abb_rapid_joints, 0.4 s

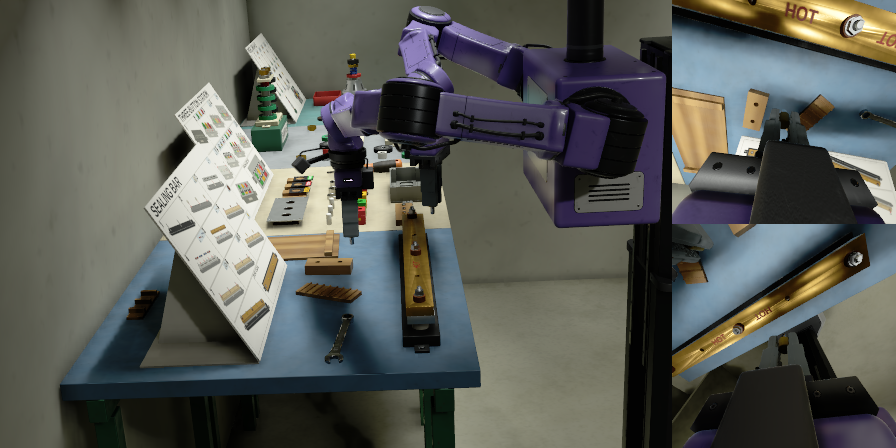R joints 114 40 76 135 -47 -94 141, 311 -81 147, 0 0 -100, -36 -93 0, 14. L joints 103 9 74 88 -50 -90 -76, 465 -51 105, 1 -1 -100, -2 100 -1, 14. Torso joints 709. Base. Camera 400 1592 655, 5 -95 -31, -100 -4 -6
T_ROB_R: MoveAbsJ [114.4,40.0,75.6,135.5,-47.4,-93.6,140.5], vmax, fine, tool0;
T_ROB_R: g_MoveTo 14.5;
T_ROB_L: MoveAbsJ [103.4,8.6,73.8,88.1,-49.8,-90.5,-76.0], vmax, fine, tool0;
T_ROB_L: g_MoveTo 14.5;
Set_torso [708.8];
Set_base [0.0,0.0,0.0];

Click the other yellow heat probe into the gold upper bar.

T_ROB_R: MoveAbsJ [113.8,41.4,74.8,134.9,-48.3,-93.9,138.8], vmax, fine, tool0;
T_ROB_R: g_MoveTo 9.2;
T_ROB_L: MoveAbsJ [109.9,26.6,71.7,112.0,-50.0,-89.7,-68.1], vmax, fine, tool0;
T_ROB_L: g_MoveTo 9.2;
Set_base [-0.1,0.0,0.0];
